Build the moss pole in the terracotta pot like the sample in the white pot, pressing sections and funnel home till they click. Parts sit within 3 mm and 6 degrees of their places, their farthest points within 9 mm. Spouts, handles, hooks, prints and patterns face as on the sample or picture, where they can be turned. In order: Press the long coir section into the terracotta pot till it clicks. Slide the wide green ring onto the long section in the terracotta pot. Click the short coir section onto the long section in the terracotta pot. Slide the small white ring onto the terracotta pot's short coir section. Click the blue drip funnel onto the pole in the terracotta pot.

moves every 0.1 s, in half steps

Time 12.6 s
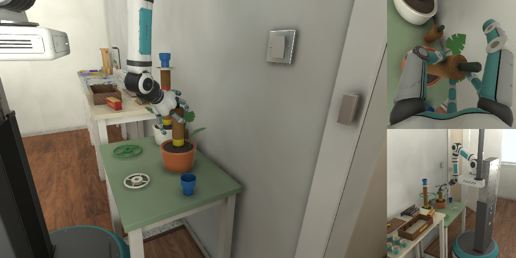C520 R485567470541561568586499449050t500468645i588471645m517529647r483529647l412471645e457427428

R498498501t500499500i502499499m501500500r500500499l498499499
R496498498t500494500i506498497m505504499r496504499l494498497
R494494495t500488501i514495492m509507499r492507499l486495492
R490488490t500486502i513496492m511510500r490509500l487496492
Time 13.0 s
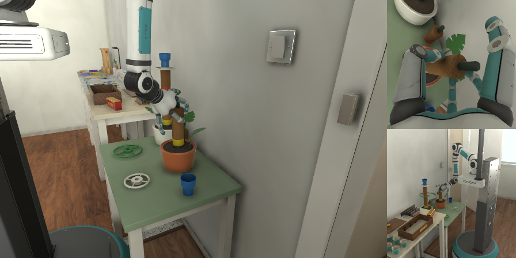C520 R484566469541561568586500449061t500462645i595469642m521532646r480533646l405469642e457427427

R486484483t500487501i515495490m508509500r491508500l485495490
R477478477494496499500t500488501i509497494m507508501r493508501l491497494
R466474475492492499500t500489500i506498496m506508500r493508500l494498496
R452474480486488498500t500492500i505498496m505507500r495507500l495498496
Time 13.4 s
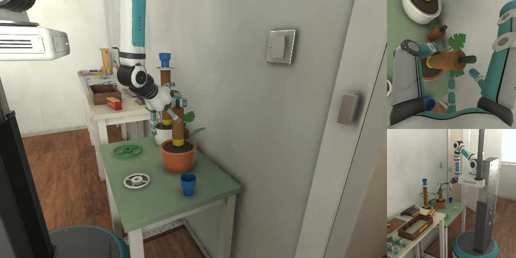C520 R479562464539563567587497451090t500446646i609465633m531542647r470542647l391465633e454421423

R438480487481484497500t500496500
R430490500476478497500r498502500
R429504510474476498500i501500499r499501500l499500499
R433522523476476500500
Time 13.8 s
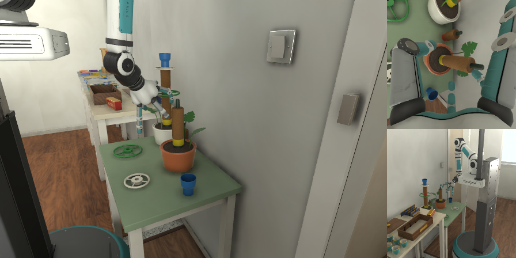C520 R464560463531573561593488466100t500442646i612463630m534547646r466546647l388463630e448413426

R438536534474474501500
R443546540474474501500
R446552545474474501500
R451556549474474501500
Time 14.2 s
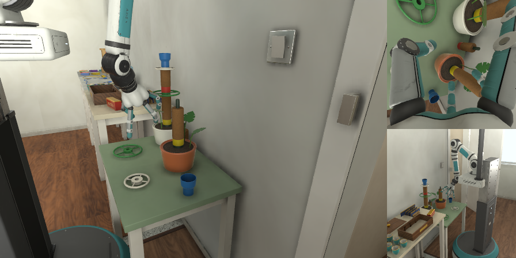C520 R451570471520584551598484488100t500442646i613463629m534547646r466547646l387463629e447416443

R452558550474474501500
R452560550476476500500
R451560552476476500500
R451562552474474501500
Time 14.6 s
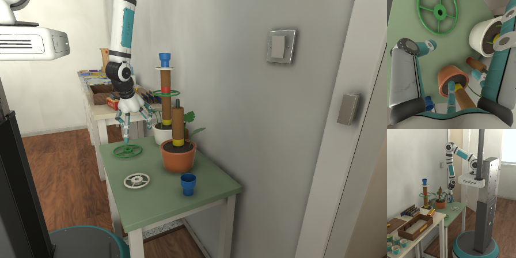C520 R440584481511593536598484511100t500442646i613463629m534547646r466547646l387463629e441424465

R452562553474474501500
R452564553474476501500
R453564552474476501500
R453564552477474502500
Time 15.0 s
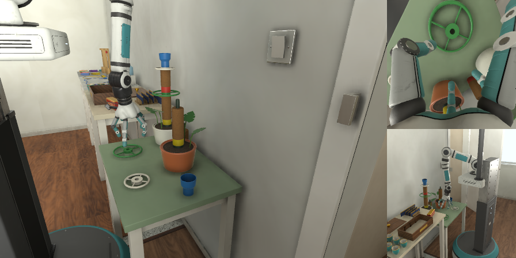C520 R429598492505598518594489532100t500442646i613463629m534547646r466547646l387463629e428435484

R457564550477474502500
R462558544478478503500
R468548535483482504500
R479534522490486502500
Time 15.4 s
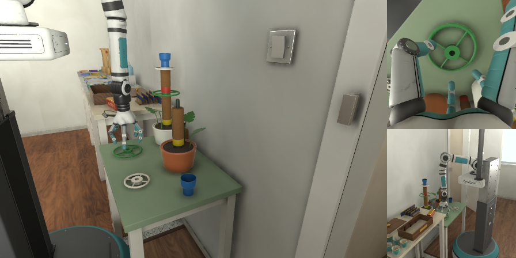C520 R420611501501600503587498549100t500442646i613463629m534547646r466547646l387463629e418447495

R489520512494492502500
R496508508
hold
hold
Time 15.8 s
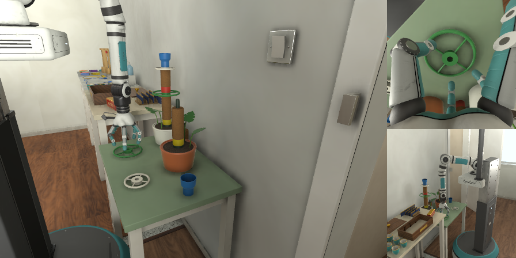C520 R419613503500600500585500552100t500442646i613463629m534547646r466547646l387463629e416449497

hold
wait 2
R503502500
R504502499
hold
